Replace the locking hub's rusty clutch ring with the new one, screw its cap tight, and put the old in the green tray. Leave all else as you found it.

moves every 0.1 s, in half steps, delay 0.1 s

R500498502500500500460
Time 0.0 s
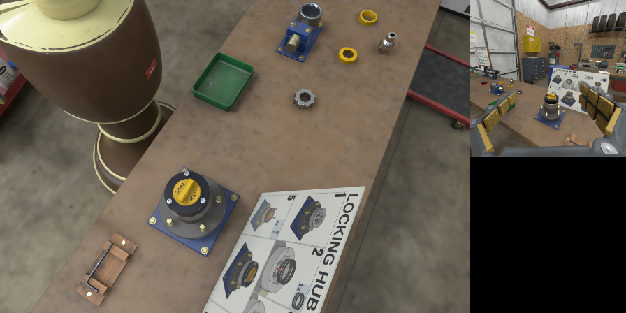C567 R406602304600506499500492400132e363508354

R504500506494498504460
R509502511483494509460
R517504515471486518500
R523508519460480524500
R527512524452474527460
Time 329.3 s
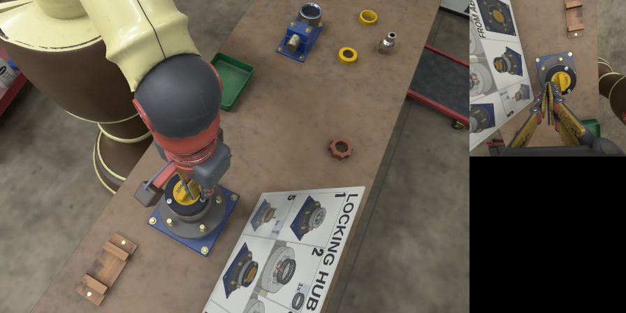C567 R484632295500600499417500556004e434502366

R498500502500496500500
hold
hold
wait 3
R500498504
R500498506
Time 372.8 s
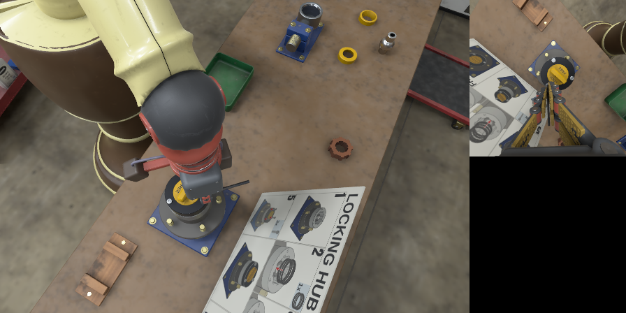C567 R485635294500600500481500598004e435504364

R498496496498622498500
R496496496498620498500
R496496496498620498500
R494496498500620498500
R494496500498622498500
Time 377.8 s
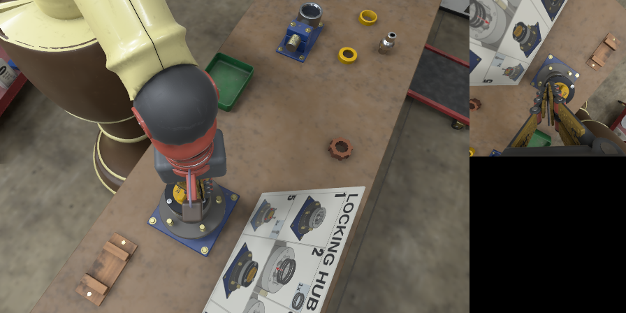C567 R483635295500600500401500486004e434503365

hold
hold
R500500502500516500500
R500500502500526500500
R500498502498508500500
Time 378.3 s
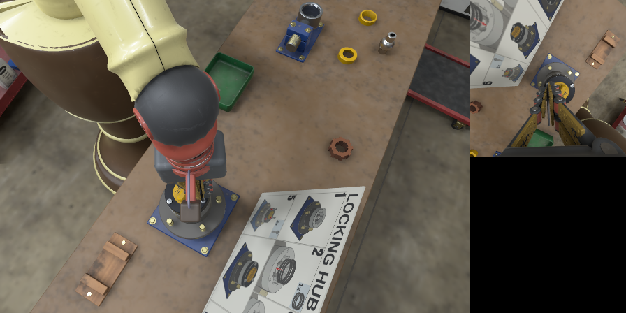C567 R483635295500600500400500492004e434504364

R498498504498480498500
R498496502500466498500
R498496502500468500500
R500498502500492500500
R500498502498518500500
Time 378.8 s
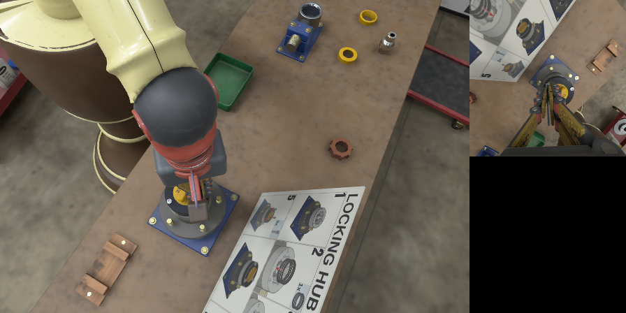C567 R483636295500600500403500475004e434504364

R500498502498520500500
hold
hold
R500496502500526498500
R502496502500554498500
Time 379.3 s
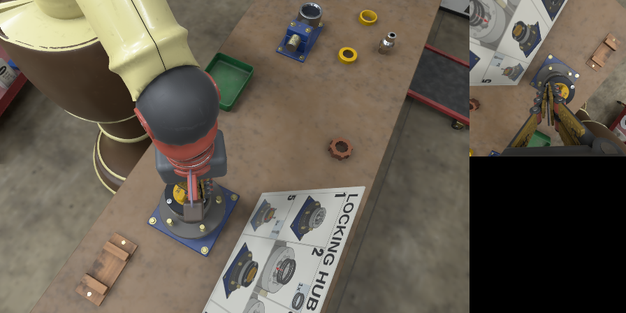C567 R483636295500600500401500487004e434504365

R504496502500578498500
R504496500500596500500
R504496500498602500500
R504496500498598498500
R502496498498596498500
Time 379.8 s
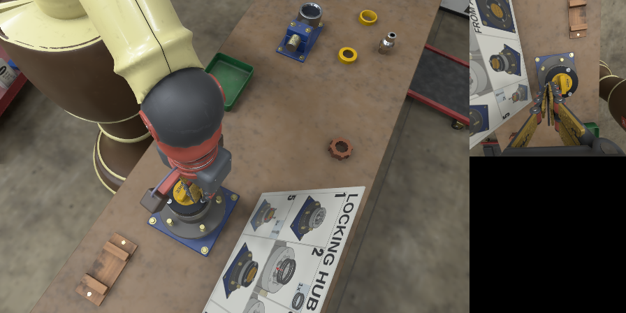C567 R484636295499600500421499562004e435504364

R502496498500596498500
R502496498500590498500
R500496498498582498500
R500496498498570498500
R500496500498558500500
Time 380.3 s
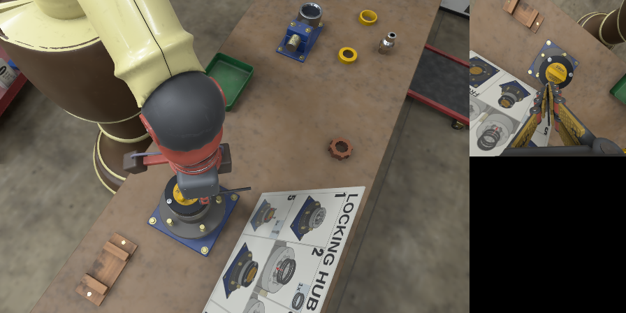C567 R485636294500600500491500600004e435504364

R500496500500552500500
R498496500500552498500
R498496500498552498500
R498496500498552498500
R498496500498552498500
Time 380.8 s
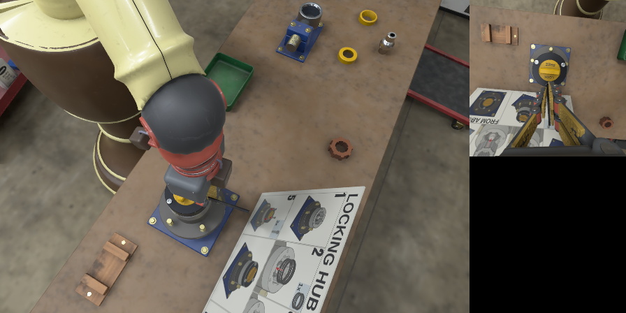C567 R485636293499600500538500592004e435505363

R498496500500552498500
R498496500500554498500
R498496502500552498500
R498496502498540498500
R498496502498528498500
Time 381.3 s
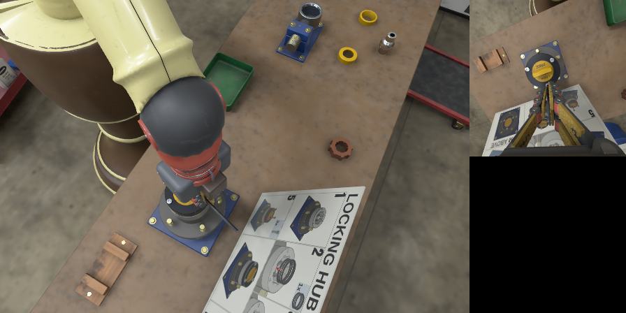C567 R485636292499600500574500567004e435505363

R498496502498522498500
R498496502500520498500
R498496502500522498500
R498496502498524498500
R498496502498524498500
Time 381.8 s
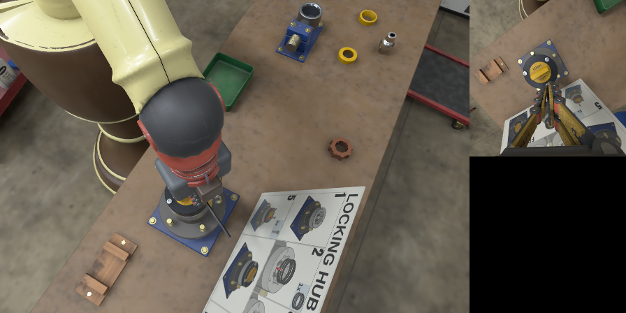C567 R484636292499600500585500553004e435505363

R498496502498522498500
R498496502498522496500
R498496502498522496500
R500496502498500500500
hold
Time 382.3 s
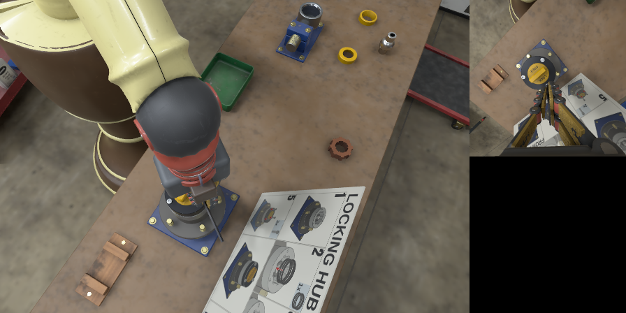C567 R484636292500600500592500540004e435505363

hold
R498496504500500498500
hold
R500496504500496500500
R500496504500484500500
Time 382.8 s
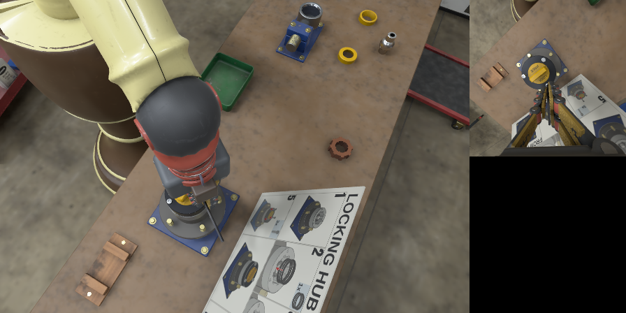C567 R484636292500600500590500544004e434505363

R500496504500478500500
R500496504500486500500
R500496502502494500500
hold
hold
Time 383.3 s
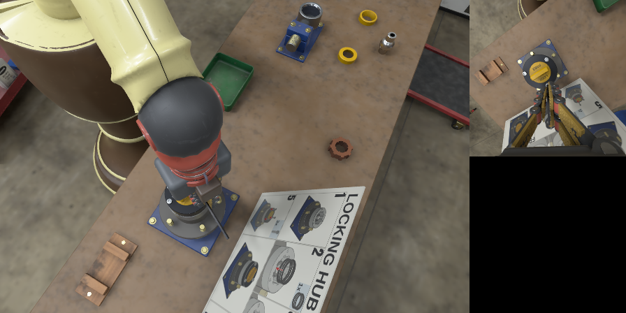C567 R484636292500600501584500554004e435505363

R498498504498498500510
R498498504498498500508
R498496504500500500500
hold
hold
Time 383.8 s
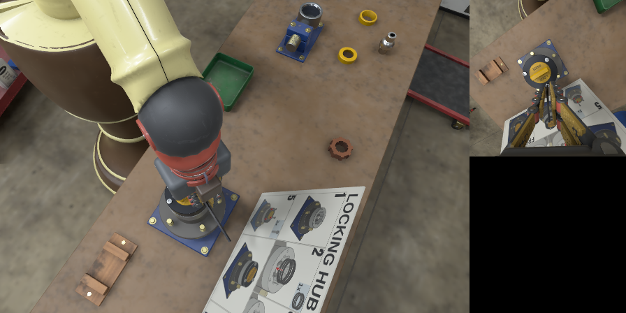C567 R484636292500600500584500554014e435505363

hold
R500496502
R507496490504500502500
R516498475512500507500
R522500465515500509500
R525504461515500511500
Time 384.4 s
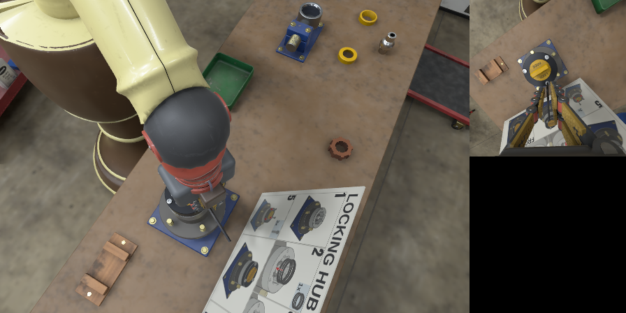C567 R486635290497600504584500554014e437508359

R516502475510500507500
R505500492504500502500
hold
hold
hold
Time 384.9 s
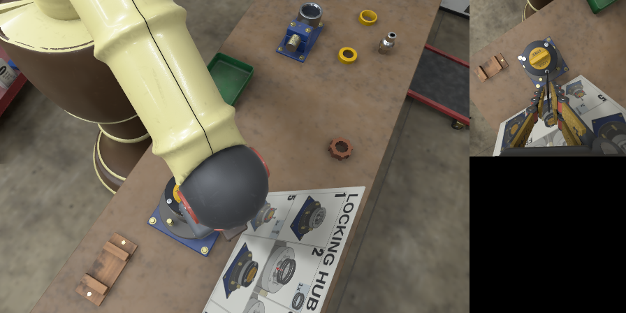C567 R490637284492599512584500555014e442515351

R500500502500500500486
hold
R500496502
hold
hold
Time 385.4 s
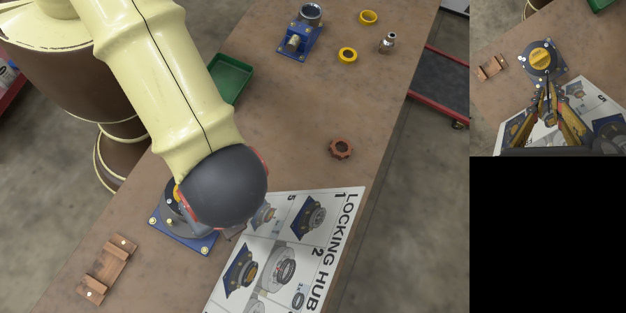C567 R490637284492599512584500555014e442516351

R498496504
hold
hold
hold
hold
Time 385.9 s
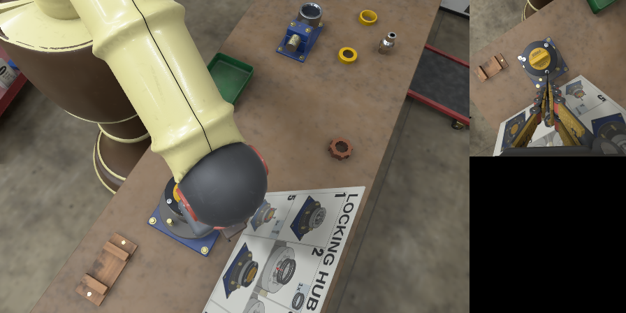C567 R490637284492599512584500555004e442515351

hold
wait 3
R498494506492500495500
R495490510485500491500
R493488512483500489500
R493486510487500491500
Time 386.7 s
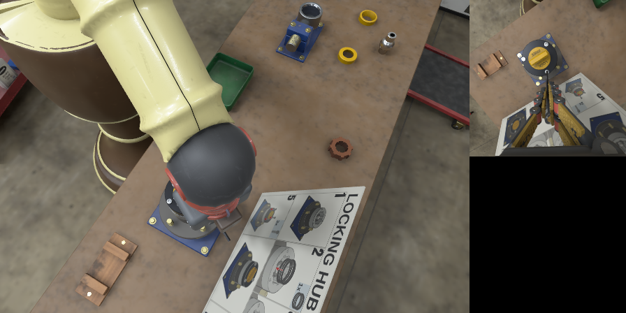C567 R489636284497600504584500554003e440512355

R495488508492500495500
R495490508494500498500
R495490508496500498500
R498488506496500498500
R498488504500500500500
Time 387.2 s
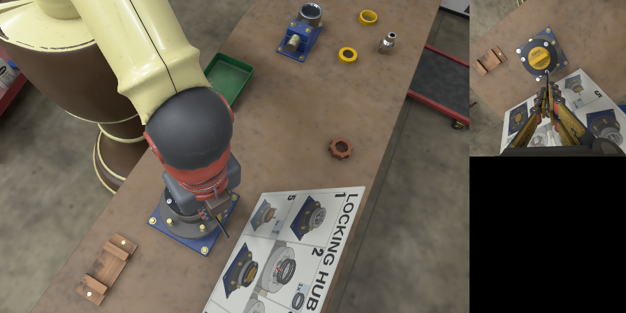C567 R489634285503600496584500554003e436506361

R498488502504500502500
R498476498504498502500
R494464498502492502500
R482466495500474502500
R467480490500452502500
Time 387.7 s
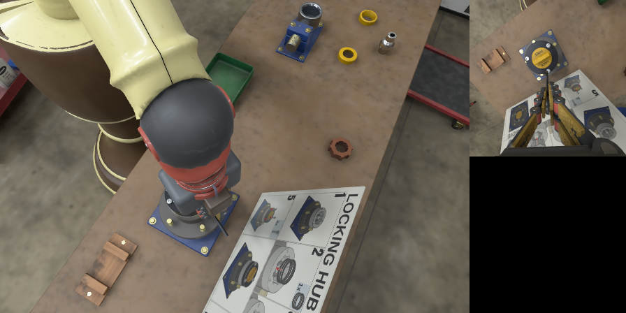C567 R488629285501600498581500558003e435505361

R451490479500430502500
R440494470502412504500
R432496468502402504500
R430498467500398504500
R430504467500398502500
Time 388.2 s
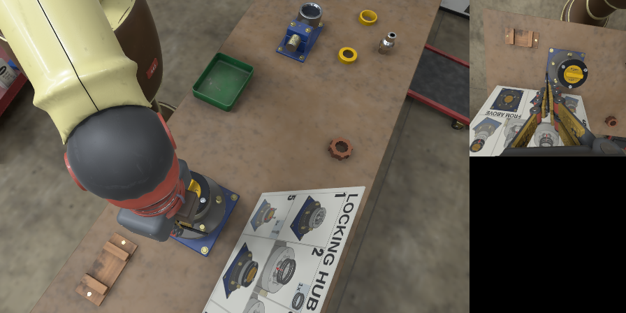C567 R473628277501600499521500598003e430505358

R428512467502398504500
R422530463502398502500
R418550461502404500500
R420572463502418498500
R426586467500434498500
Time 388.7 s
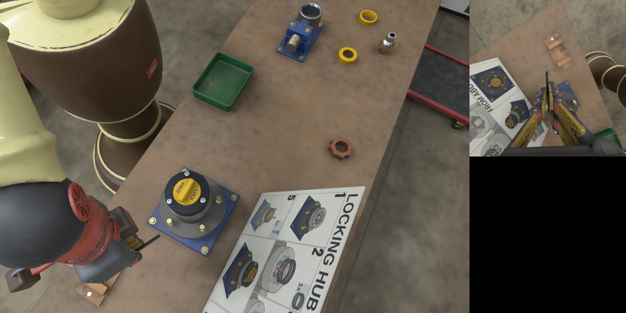C567 R454636266501600502436499577003e423509350

R438588472500448500500
R447582479500458500500
R465570488498472500500
R478560497498486498500
R488554503498494500500
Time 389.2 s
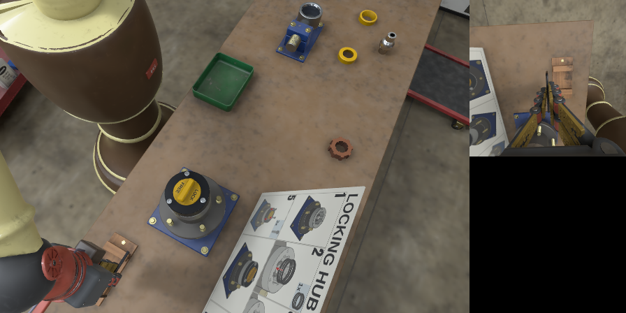C567 R440659259501600504412499547003e418522337

R492550505
R487534509
R479516513
R473506516
R471506518
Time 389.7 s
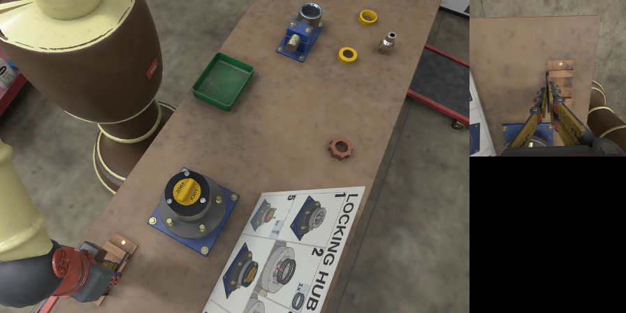C567 R436669261501600503411500545003e417527334

R469512520
R471514520
R475512516
R475510516
R477510517
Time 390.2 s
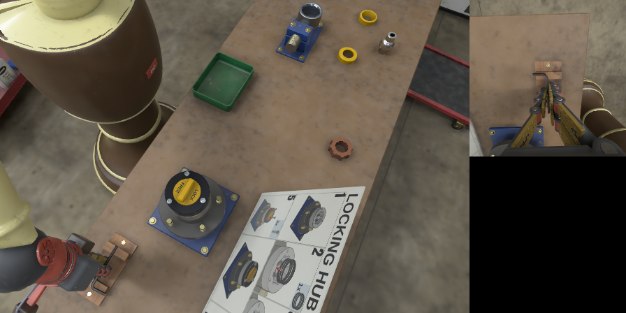C567 R429672264501600503411500545004e414526334

R483506513502500500516
R492502507
R498500504500500500500
hold
hold
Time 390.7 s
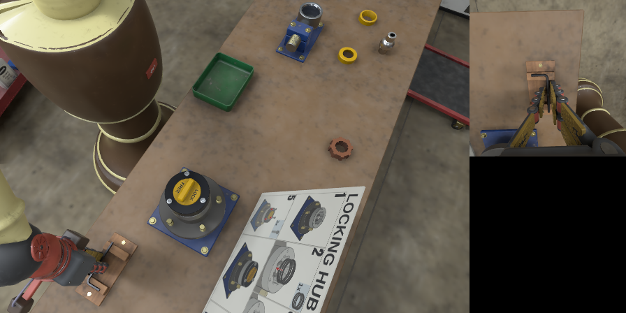C567 R426674266501600503411500545015e412527334

hold
hold
hold
R498474502
R498448502
R498416502
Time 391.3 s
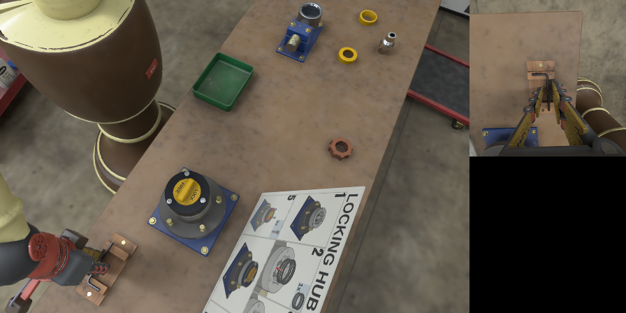C567 R426671266501600503411500545022e412526335

R500398504
R500382502
R500378502
R506382504500502500500
R515396511500506500540
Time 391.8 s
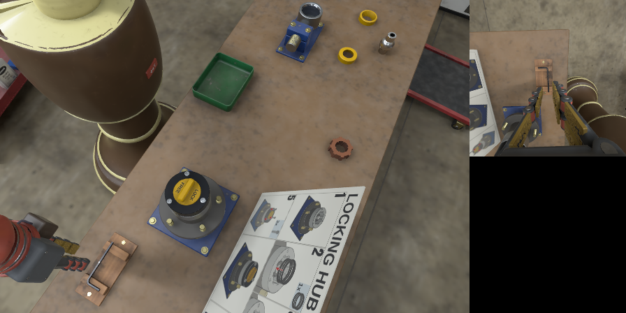C567 R427643266502600503411500546022e410511346

R537420522498512498540
R560446532496518496540
R583470543492526494540
R601484553491532491540
R606490559491534489540
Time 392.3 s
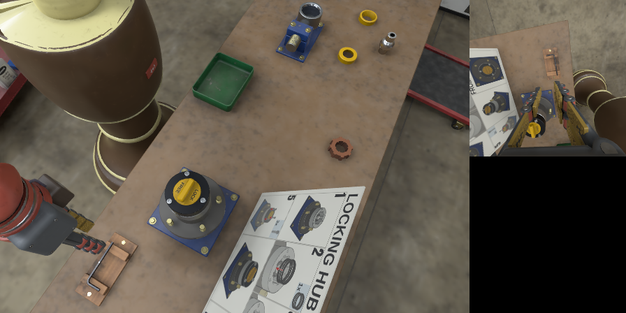C567 R442628274505600497420506560033e413501359

R606492559491534487540
R607492557493534486538
R607494557493534486500
R607498555495534486500
R609504557497534484500
